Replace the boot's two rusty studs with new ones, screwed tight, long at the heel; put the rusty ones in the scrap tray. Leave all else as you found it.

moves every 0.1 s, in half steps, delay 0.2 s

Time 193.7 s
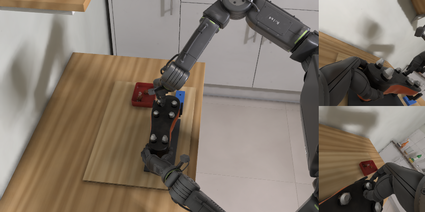C542 R498739517501600500446501584015t513520604i512559606m505536562r492534555l482533550e559654539 L498751472513526596599500487059t512495605i517423606m503424606r489425602l477427592e573749380

R502498500500366502500e596590612
R502498504500368502500e585574583
R502498504500372502500
R502498502498380502500
R500496500498386504500
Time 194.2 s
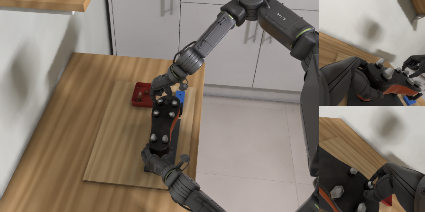C542 R498740517503600501400503501015t513520604i512559606m505536562r492534555l482533550e577668560 L498751472513526596599500487059t512495605i517423606m503424606r489425602l477427592e573749380

R498496500498392504500
R496496500498394502500
R498498498498384500500
R500498496496372500500
R500498494496364502500
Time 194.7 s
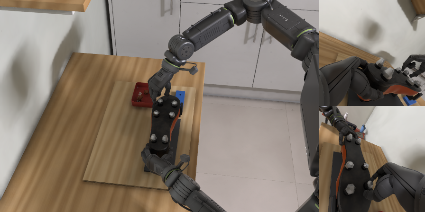C542 R498740518502600503432503427015t513520604i512559606m505536562r492534555l482533550e577674561 L498751472513526596599500487059t512495605i517423606m503424606r489425602l477427592e573749380

R500496494494368502500i500498500 Lt501469495
R502498494496388502500t500506499i501492498e425520435
R504498496498414500500t500503500i500496500e436496439
R502498496502450500500t500504500i500495500
R502496498502484500500t500503500
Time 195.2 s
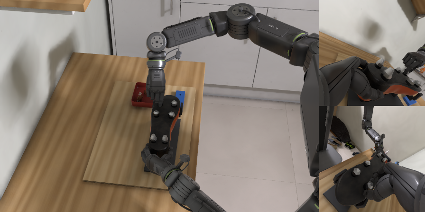C542 R498740517500600500514500401010t513523604i513554605m505536562r492534555l482533550e563682550 L498751472513526596599500487059t513495605i518423606m503424606r489425602l477427592e573749380

R502498498502520500500t500504500
R504498500502552500500t500505499i501493498
R502498500502588500500t501512496i502486495m500500498r500500498l500500498e558482552 Le498500502
R502500500500616500500t503518493i504481492m500500497l501500498
R502498502500634502500t503517494i503482493r500500497e576454555
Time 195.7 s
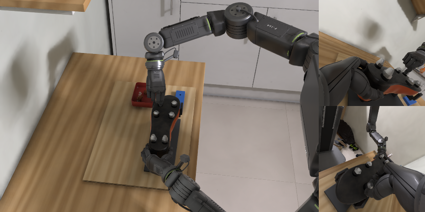C542 R497740517500600501498501400006t512526604i513552605m505536562r492534555l482533550e566679553 L498751472513526596599500487059t513495605i518423606m503424606r489425602l477427592e573749380

R504498500500636502500t503517494i503481493m500500497l501500498
R504498498498624502500m500500497r500500498
R504498498498610502500r500500498l500500498e518434501
R504498496498602502500t504517494m500500497r500500498l500500498e504464496
R504498496500604502500e500500500
